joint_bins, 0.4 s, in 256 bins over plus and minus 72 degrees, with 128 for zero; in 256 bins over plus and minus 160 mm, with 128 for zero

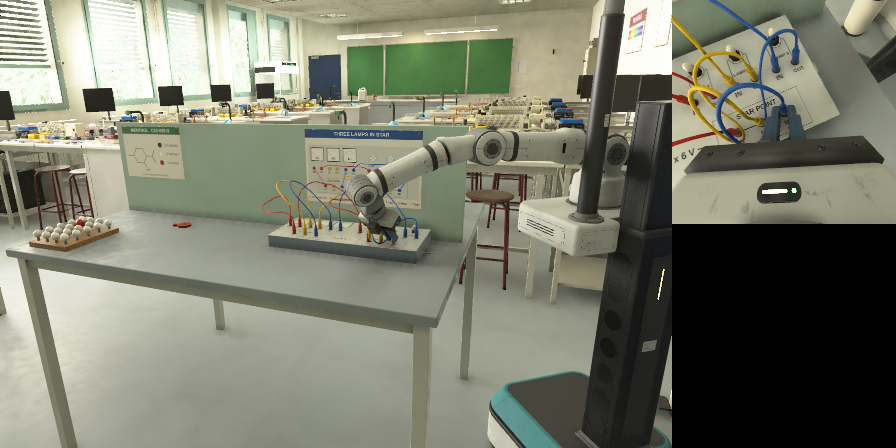R joints -90 79 32 -22 103 147, 145 640 68, 36 -53 -76, -82 -57 0, 11. Torso joints 589. Base. Camera -1138 1125 525, 93 -23 -29, -24 -97 -3

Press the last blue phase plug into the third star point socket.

128 130 126 128 128 128 0 128 128 128 128
